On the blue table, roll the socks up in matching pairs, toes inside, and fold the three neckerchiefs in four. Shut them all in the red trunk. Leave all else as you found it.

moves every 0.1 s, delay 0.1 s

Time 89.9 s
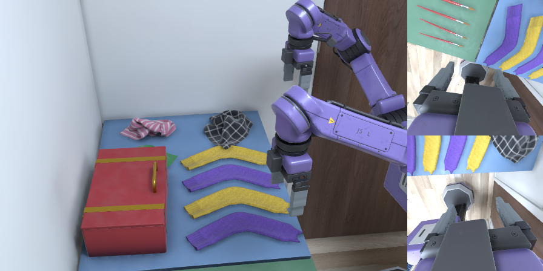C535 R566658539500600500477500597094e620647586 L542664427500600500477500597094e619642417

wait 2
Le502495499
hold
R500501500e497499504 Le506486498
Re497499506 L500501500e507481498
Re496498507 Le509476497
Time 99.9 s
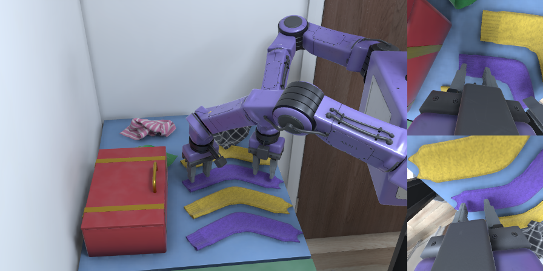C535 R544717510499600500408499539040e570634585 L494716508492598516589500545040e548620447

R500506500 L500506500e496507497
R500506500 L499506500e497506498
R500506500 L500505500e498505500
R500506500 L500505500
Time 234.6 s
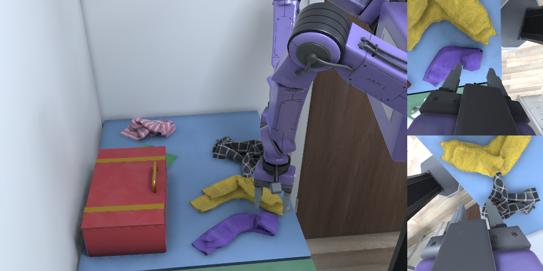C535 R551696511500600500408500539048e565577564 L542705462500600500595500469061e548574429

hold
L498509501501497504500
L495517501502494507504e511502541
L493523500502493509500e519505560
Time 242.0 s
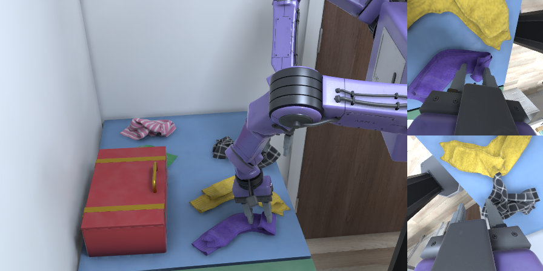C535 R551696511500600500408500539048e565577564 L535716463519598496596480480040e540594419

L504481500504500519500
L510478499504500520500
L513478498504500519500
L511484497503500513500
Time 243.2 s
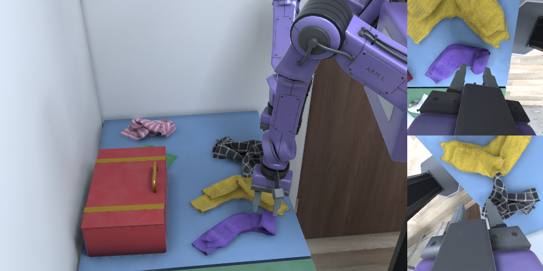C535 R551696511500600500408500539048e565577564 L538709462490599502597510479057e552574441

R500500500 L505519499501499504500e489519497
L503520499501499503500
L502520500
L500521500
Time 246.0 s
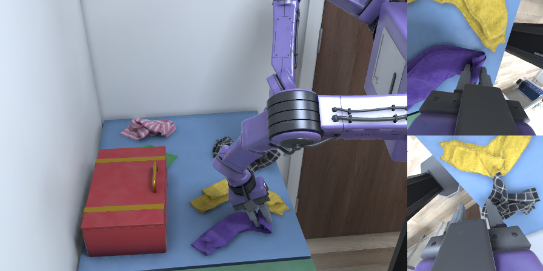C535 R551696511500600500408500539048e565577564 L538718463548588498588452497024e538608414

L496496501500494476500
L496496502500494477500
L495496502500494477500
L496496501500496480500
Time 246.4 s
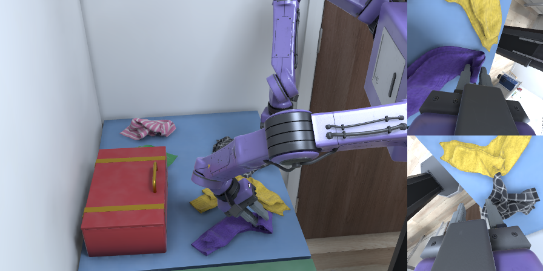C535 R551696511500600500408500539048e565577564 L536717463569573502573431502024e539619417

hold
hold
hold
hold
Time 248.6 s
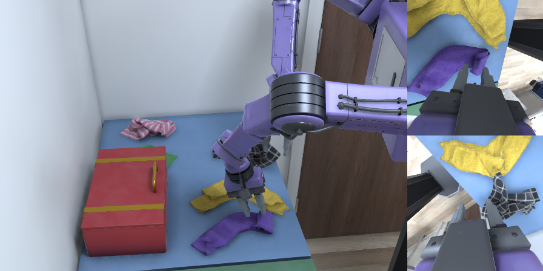C535 R551696511500600500408500539048e565577564 L532710464526597497595474485033e540593415

L510499498502503522500e512462527
L514502498504501523500e518458545
L515502498504500523500e529457569
L513501498504500520500e535464577
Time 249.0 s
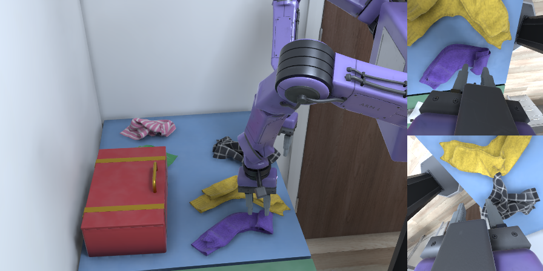C535 R551696511500600500408500539048e565577564 L535710463501600499598499481033e545580427

L514501496503501514500e531477563
L515501495502501510500e510493520
L512501496503500509500
hold
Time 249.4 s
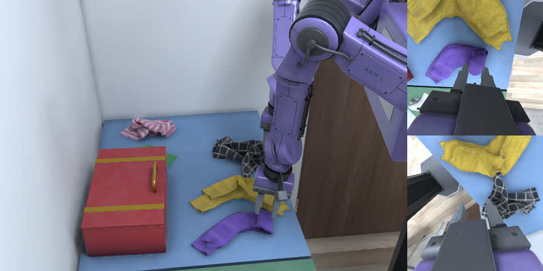C535 R552696512500600500408500539048e565577564 L540710462484599502597516480033e550575439

hold
hold
hold
hold
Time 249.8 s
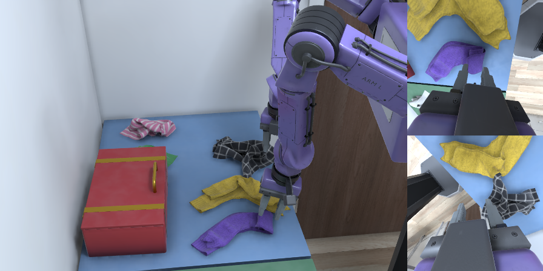C535 R551696511500600500408500539048e565577564 L540710462480598504596521481033e548576435

L502513503500495501503
L504525505500491502500
L504525505500491502500
L503516504
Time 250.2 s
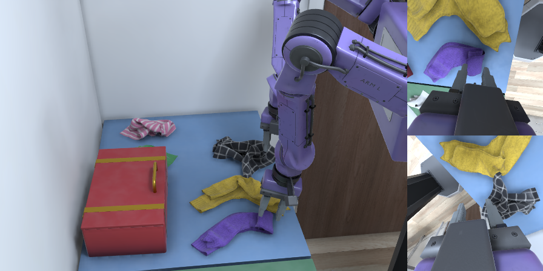C535 R551696511500600500408500539048e565577564 L541713463479598503597521485036e547580435

hold
hold
hold
hold
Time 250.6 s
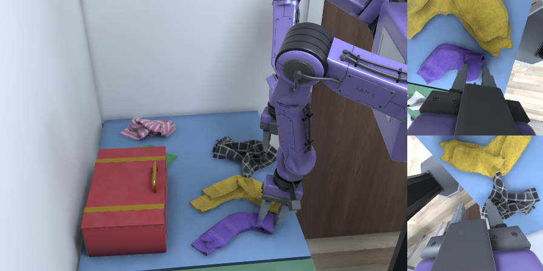C535 R551696511500600500408500539048e565577564 L542717464477597502597523490036e545585436

hold
hold
L500501500
L500503500
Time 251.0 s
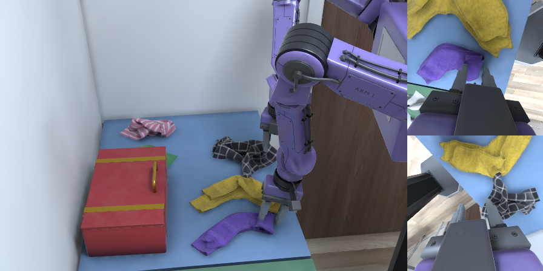C535 R551696511500600500408500539048e565577564 L542717464477597502597523490036e545585436

L500505500
L500507500
L500508500
L500508500
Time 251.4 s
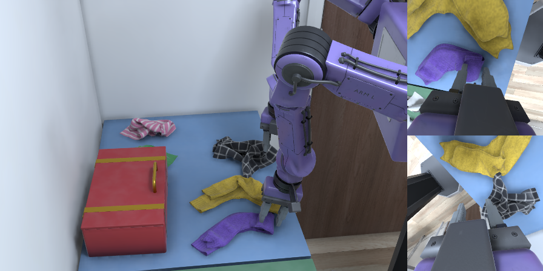C535 R551696511500600500408500539048e565577564 L541719464478597502597523490036e544587436

L500507500
hold
hold
L500501500
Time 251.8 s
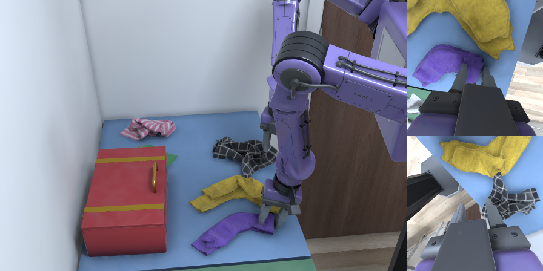C535 R551696511500600500408500539048e565577564 L541721464477597502597523490036e544588436

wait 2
L499500500500500500493
L497500500500500501486
L496500500
L495500500500500501492
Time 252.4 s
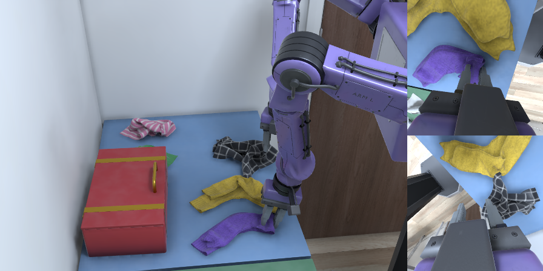C535 R551696511500600500408500539048e565577564 L541721464477597502597523490022e544589436

L495500500500500498500
L496500500500500495495
L495499500499500493500
L496499500499500492497e505493509
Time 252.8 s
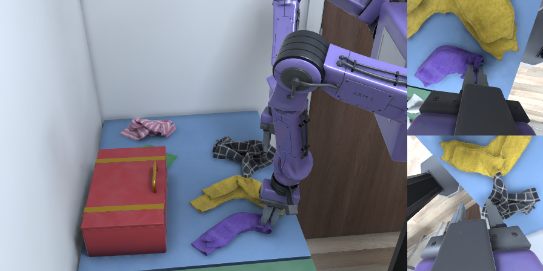C535 R551696511500600500408500539048e565577564 L540721464479598502597521490010e545587437

L495499500499500492500e505494508
L496499501499500492500e504496507
L496500501e503497506
L498500501500500497500e502498504
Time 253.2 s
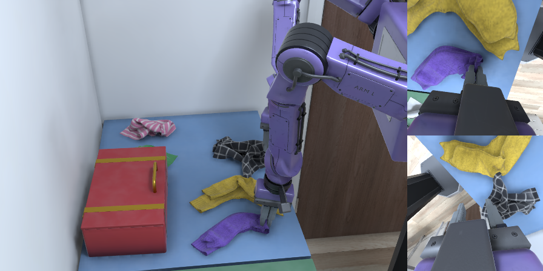C535 R551696511500600500408500539048e565577564 L538720464488599501599512490007e546585439

hold
hold
hold
L498497500500499495500e496500489
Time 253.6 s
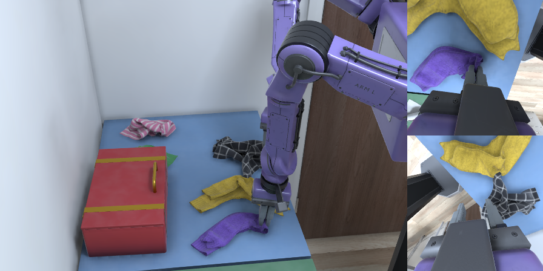C535 R551696511500600500408500539048e565577564 L538720464489599501599511490007e546585440

L497493501499497490500
L496489501499495484500
L497486500499495480500
L496486499500494478500
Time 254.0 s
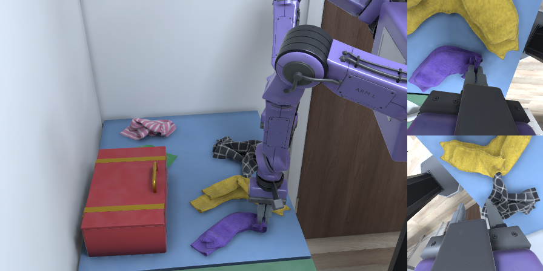C535 R551696512500600500408500539048e565577564 L537718464499600499600501493007e542588427

L495488499500494477500
L493491499500494478500
L491493500500494478500
L490493500501494478500
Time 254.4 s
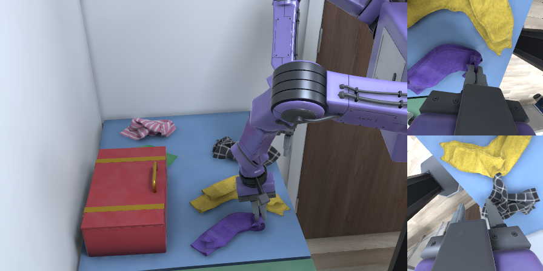C535 R551696511500600500408500539048e565577564 L535714464523597500597477500007e539597414

L490493500501494478500
L490495499502494479500
L490499499502494480500
L491503499502494481500
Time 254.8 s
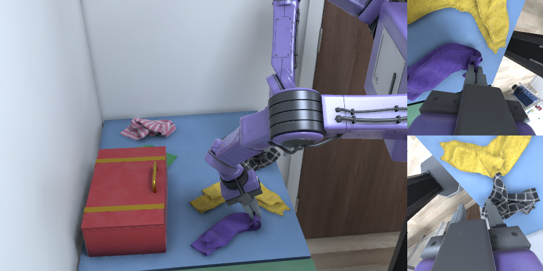C535 R551696511500600500408500539048e565577564 L531713464545589503589454506007e539606411

L490506500502494482500
L490507499502494483500
L489506499502493483500
L492505499502494485500
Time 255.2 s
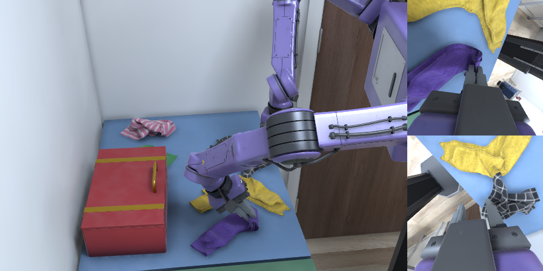C535 R551696511500600500408500539048e565577564 L528714463562578508577437510007e539618414

L495503500
hold
hold
hold
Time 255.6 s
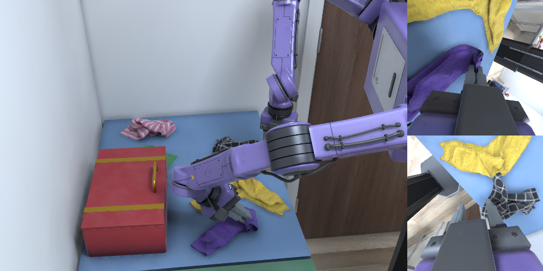C535 R551696511500600500408500539048e565577564 L526715463570571512570429512007e540624417

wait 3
L499500500
L497502499499500503500
L494504499499500506506
L493504498498500512500
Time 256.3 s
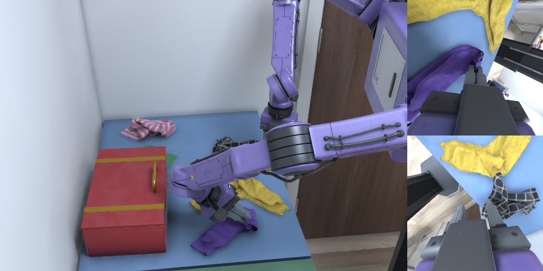C535 R551696511500600500408500539048e565577564 L526716463568572512571431513007e540623417

L493503498497500517515
L492501498497500520500
L492500499497500521509e497467487
L489500498497500522500e497470492
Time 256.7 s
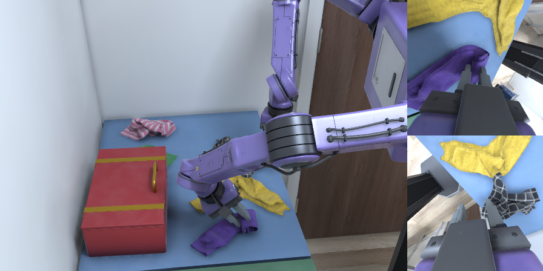C535 R551696511500600500408500539048e565577564 L523717463553585509583447515031e539614413

L488500498496500521500e499473494
L490500499497500515500e499483494
Le501497492
L497501499499500505509e501506488
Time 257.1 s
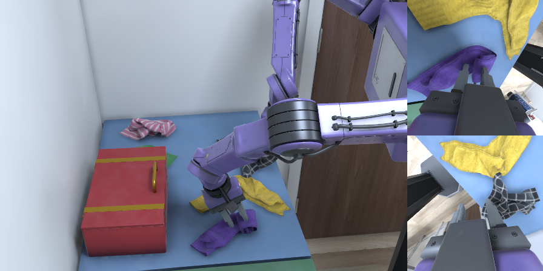C535 R551696511500600500408500539048e565577564 L520717462536593506592463516031e539608411

L494501499499500508500
L490499498498500513500
L490493498497500516500
L494487499497500516500
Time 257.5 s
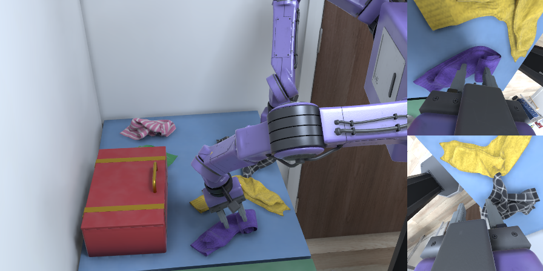C535 R551696511500600500408500539048e565577564 L518717462525597505595474517040e539606409

L497483500497500515500
L500482500497500515500
L507485501497498515500
L515489503496496516500
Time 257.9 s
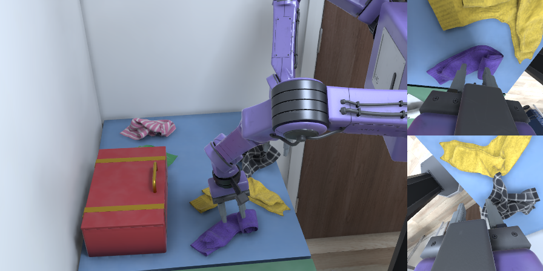C535 R551696511500600500408500539048e565577564 L517711462508600501598491518040e540595411

L522492504496495517500e512457540
L525493505496494517500e517458554
L526493504496494517500e524460564
L525494503496494516500e527467564
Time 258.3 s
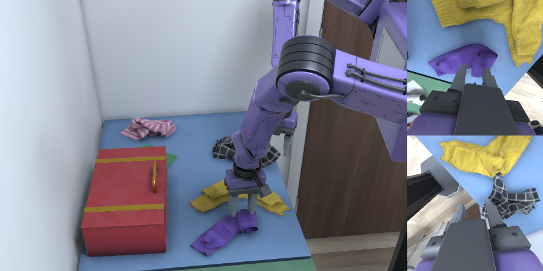C535 R551696511500600500408500539048e565577564 L524709464489599497597511524040e544581426

L518496501e522479547
L510498500499497506500e513490525
hold
hold
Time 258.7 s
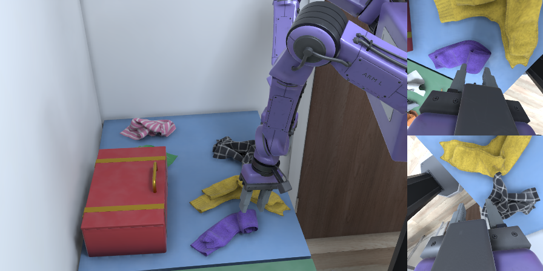C535 R552696511500600500408500539048e565577564 L529708464480598494594521527040e550576438

L500500499500500500500
hold
hold
L501504501499503502500e498504502
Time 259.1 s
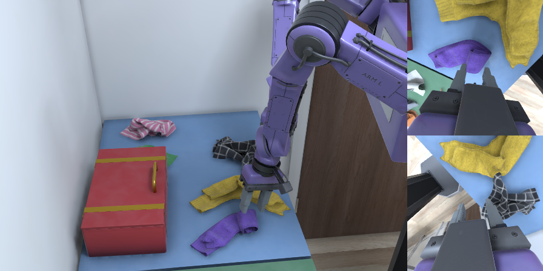C535 R551696511500600500408500539048e565577564 L529708464480598494594521527040e550576438

L502512502499507504500e496511504
L503519503499511506500e491519501
L504522503499513507500e488525497
L504518503499511506500e489522495
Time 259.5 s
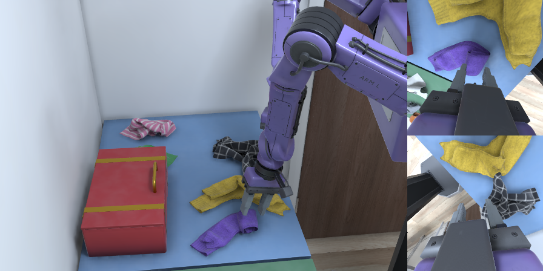C535 R551696511500600500408500539048e565577564 L530713464475597495595526517040e548580439

Le492515494
hold
hold
hold
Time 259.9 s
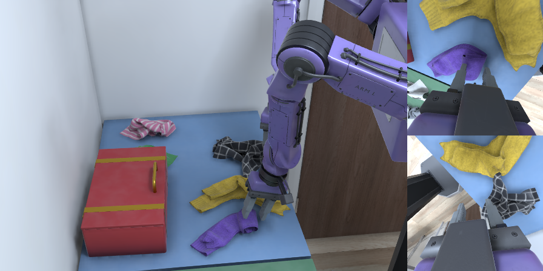C535 R551696511500600500408500539048e565577564 L530715465471596496595529512040e546584437

L500500500
L500502500
L500504500
L500506500
L500507500
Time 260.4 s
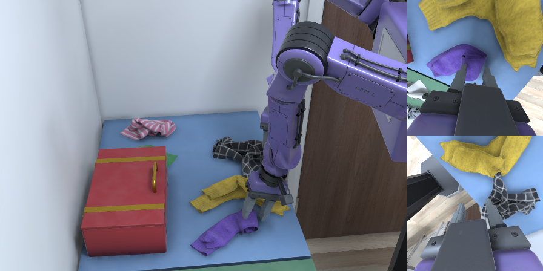C535 R551696511500600500408500539048e565577564 L530716465471596496595529512040e546585437

L500508500
L500508500
L500508500
L500508500
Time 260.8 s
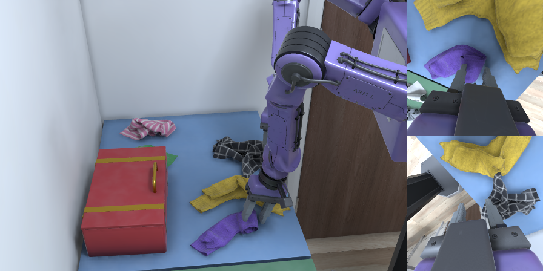C535 R551696511500600500408500539048e565577564 L530719465471596496595529512040e545588438

L501507500
hold
hold
L500501500
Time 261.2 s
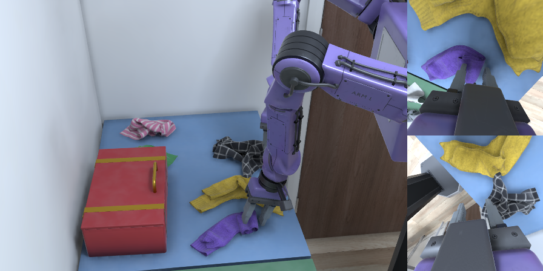C535 R551696511500600500408500539048e565577564 L530720465471596496595529512040e544589438

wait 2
L499500500500500501492
L497500500500500501485
L496499499
L495499499500500501492
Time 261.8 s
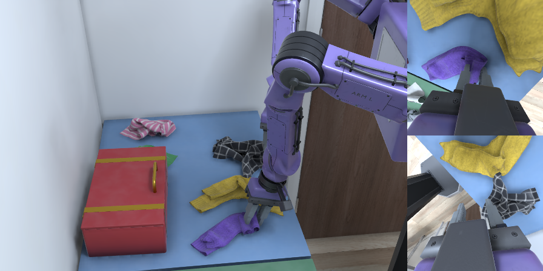C535 R551696511500600500408500539048e565577564 L530721465470595496595530512025e544589438

L495499498500500498500
L495499499500500494494
L495499499501500491500
L495499500501500490495
